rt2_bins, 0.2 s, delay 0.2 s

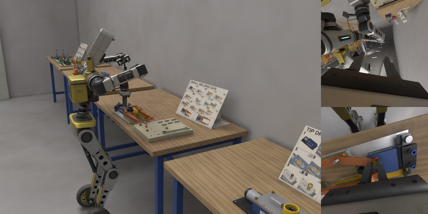R 291 40 940, 0 0 -100, -8 100 0, 16. L 354 216 1244, -20 -98 -6, 88 -21 43, 56. Base. Camera -375 -2223 1664, 38 88 -30, 92 -39 0

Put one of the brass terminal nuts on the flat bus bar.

0 128 128 128 128 128 50 255 128 128 128 128 128 128 125 128 128 128
